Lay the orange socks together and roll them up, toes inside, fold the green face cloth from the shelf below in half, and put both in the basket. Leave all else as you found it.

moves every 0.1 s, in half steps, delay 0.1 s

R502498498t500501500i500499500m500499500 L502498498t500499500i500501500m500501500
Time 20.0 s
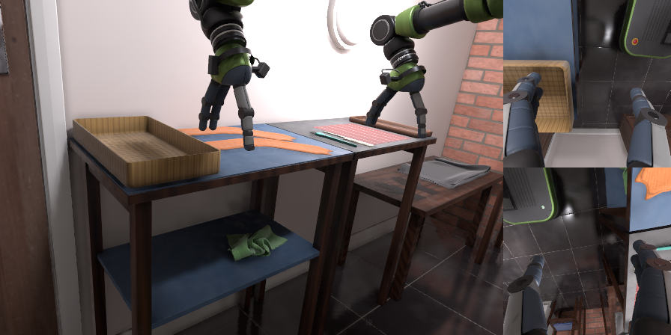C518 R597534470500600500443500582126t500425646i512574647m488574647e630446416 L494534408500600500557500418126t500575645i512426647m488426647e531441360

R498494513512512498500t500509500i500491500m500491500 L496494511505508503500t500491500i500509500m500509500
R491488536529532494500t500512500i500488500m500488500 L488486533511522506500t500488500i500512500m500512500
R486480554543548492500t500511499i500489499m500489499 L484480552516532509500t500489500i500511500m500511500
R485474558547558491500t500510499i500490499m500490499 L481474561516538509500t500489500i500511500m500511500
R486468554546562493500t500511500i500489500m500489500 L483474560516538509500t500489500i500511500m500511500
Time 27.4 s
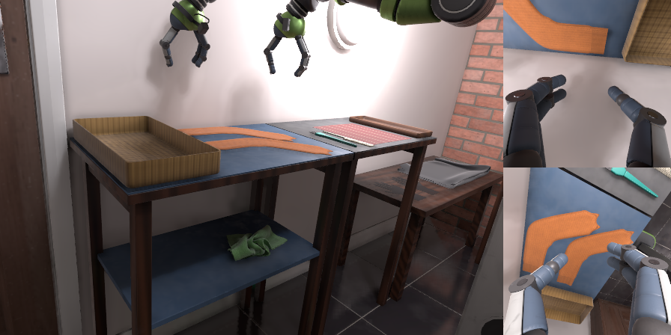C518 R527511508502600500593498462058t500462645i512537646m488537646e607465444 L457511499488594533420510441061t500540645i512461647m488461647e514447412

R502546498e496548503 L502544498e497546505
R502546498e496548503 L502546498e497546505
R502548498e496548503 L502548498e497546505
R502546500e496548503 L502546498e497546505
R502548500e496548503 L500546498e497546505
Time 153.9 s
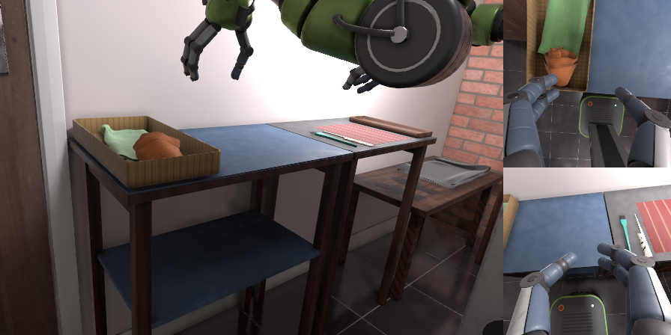C518 R567512469453567558577499563030t500476646i512523647m488523647e664471384 L486509426478594526577500564084t500551645i512449647m488450646e547491352

hold
hold
hold
hold
hold
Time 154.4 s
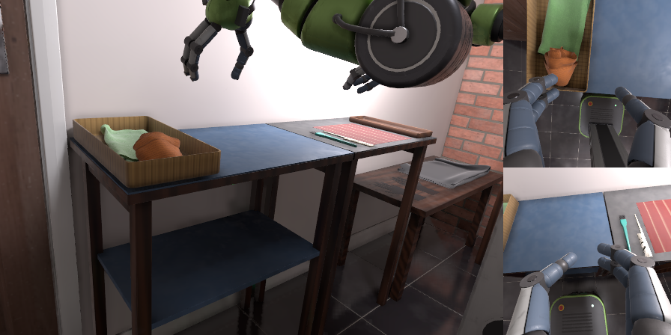C518 R567512469453567558577499563030t500476646i512523647m488523647e664471384 L486509426478594526577500563084t500551645i512449647m488450646e547491352

done
